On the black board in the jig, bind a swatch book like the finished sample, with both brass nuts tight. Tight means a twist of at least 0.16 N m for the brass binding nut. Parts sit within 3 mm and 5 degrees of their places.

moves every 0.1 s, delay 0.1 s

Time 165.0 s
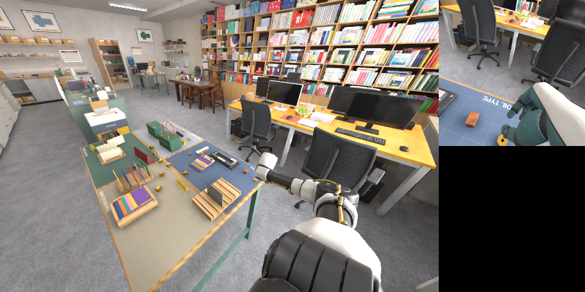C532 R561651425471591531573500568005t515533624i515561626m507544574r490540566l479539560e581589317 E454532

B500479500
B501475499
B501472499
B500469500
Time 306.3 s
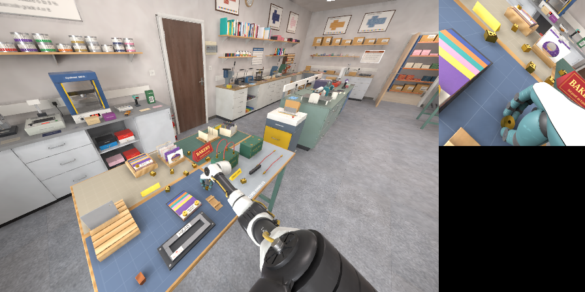C532 R481673407500600500419500558016t515529625i524559625m506560625r490540563l479539557e530617320 E454532

Rt501513497i499494498r500500497l501500498
Rr500500497l500500498
hold
Rr500501497l500500498
hold
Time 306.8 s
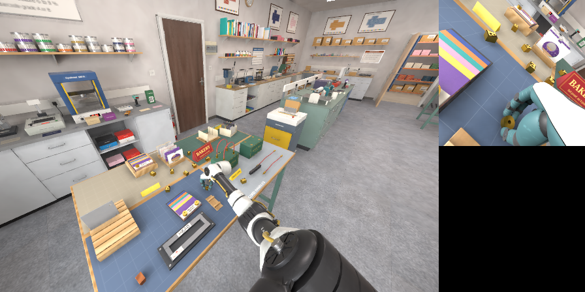C532 R481673407500600500419500558016t515528625i524558625m506560625r490540560l479540554e530617320 E454532

R499495499r500501498l500501498
R499488499
R500477499r499501498
R501468498500499500500t501509498i499495499m500495498l500501499
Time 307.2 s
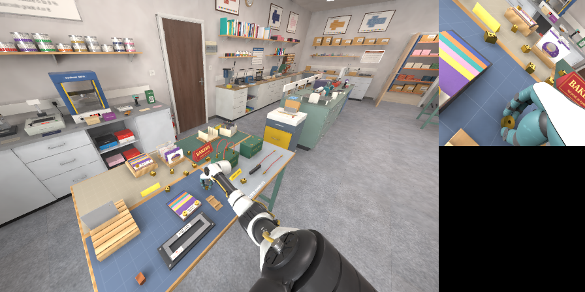C532 R481671406500600500419500558016t515529625i524558625m506560625r490542557l478541552e530617319 E454532

R499460493499494500500r500501499
R495453485498486501500r500501500
R492452475498478501500t501511497
R491455467498471501500t501512497i499495498
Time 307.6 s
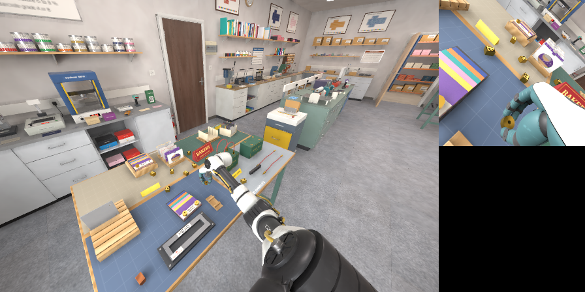C532 R480657404500600499414500551016t515528625i524558626m507560625r490543556l478542551e535615322 E454532

R493459462498467501500t501513497i498494498m499494498
R495460460499466501500m499494497
R499463459500466501500
R502465459500466501500
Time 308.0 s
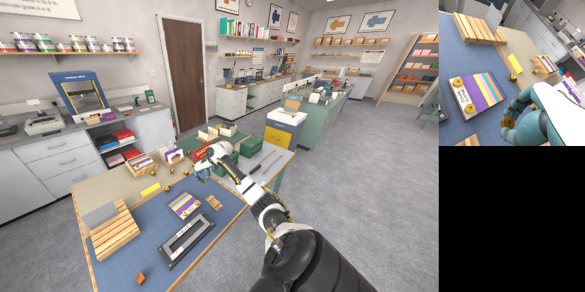C532 R477639388500600497400500506016t515529625i523559626m506560625r490543556l478542551e543609325 E454532

R505468459500466501500r500500499
R507470461501467501500
R508474465501469501500
R508479470501474501500
